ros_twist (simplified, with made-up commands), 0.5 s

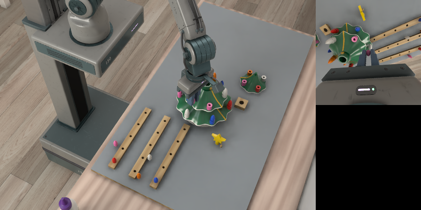R 548 -155 160, 0 -1 -100, -32 -95 1, 13. Base. Camera 786 -860 1155, -27 52 -81, 89 46 0

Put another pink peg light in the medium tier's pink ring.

twist: {linear: {x: 0.088, y: 0.050, z: 0.038}, angular: {x: 0.00, y: 0.00, z: -0.03}}
gripper: {position: 0.008}
cmd_vel: {linear: {x: 0.000, y: 0.000}, angular: {z: 0.000}}
